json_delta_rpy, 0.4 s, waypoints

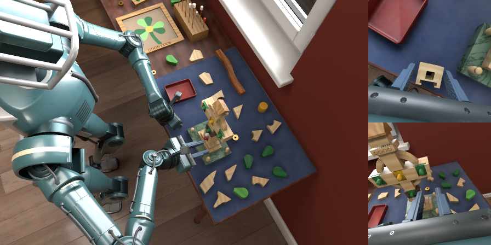R 486 -162 230, 86 28 -43, 31 -95 0, 26. L 421 41 29, 30 19 -94, 53 -85 0, 62. Base. Camera 317 -513 1284, 10 39 -91, 99 -14 5

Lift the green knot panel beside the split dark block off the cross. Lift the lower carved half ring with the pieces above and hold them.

{"right": {"position": {"x": -0.6, "y": 24.3, "z": -15.7}}, "left": {"position": {"x": -5.7, "y": 21.2, "z": 36.0}, "rotation": {"roll": -2.3, "pitch": 1.8, "yaw": -0.6}, "grip": 0.53}, "base": {"forward": 0.0, "left": -0.1, "turn_left": 0.0}}
